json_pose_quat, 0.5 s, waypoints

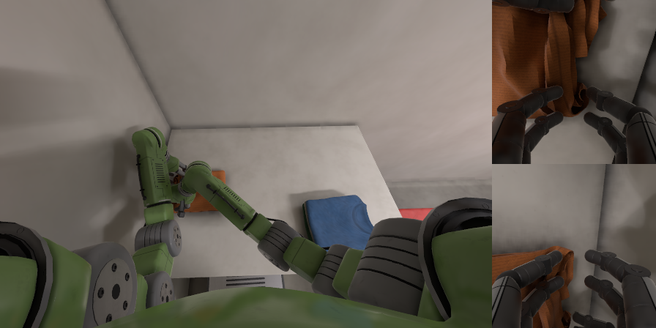R 359 279 53, -5 60 -80, -6 80 60, 27, tips 18 -21 147, 18 21 146, -18 21 146, -18 -21 146. L 487 284 39, 1 -2 -100, -7 100 -2, 27, tips 18 22 147, 18 -21 146, -18 -21 146, -18 21 146. Base. Head -3 58. Camera 102 -2 742, 53 -3 -85, -5 -100 0
{"right": {"position": [0.359, 0.279, 0.053], "rotation": [0.013, 0.036, -0.948, -0.315], "gripper": 0.027, "thumb": [0.018, -0.021, 0.147], "index": [0.018, 0.021, 0.146], "middle": [-0.018, 0.021, 0.146], "ring": [-0.018, -0.021, 0.146]}, "left": {"position": [0.487, 0.284, 0.039], "rotation": [0.002, -0.034, 0.999, -0.010], "gripper": 0.027, "thumb": [0.018, 0.022, 0.147], "index": [0.018, -0.021, 0.146], "middle": [-0.018, -0.021, 0.146], "ring": [-0.018, 0.021, 0.146]}, "base": [0.000, 0.000, 0.000], "head": [-0.051, 1.011]}

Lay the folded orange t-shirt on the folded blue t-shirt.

{"right": {"position": [0.358, 0.281, 0.085], "rotation": [0.012, 0.036, -0.942, -0.334], "gripper": 0.032, "thumb": [0.018, -0.023, 0.147], "index": [0.018, 0.023, 0.146], "middle": [-0.018, 0.024, 0.146], "ring": [-0.018, -0.023, 0.146]}, "left": {"position": [0.487, 0.288, 0.070], "rotation": [0.002, -0.034, 0.999, -0.004], "gripper": 0.028, "index": [0.018, -0.022, 0.146], "middle": [-0.018, -0.022, 0.146]}}
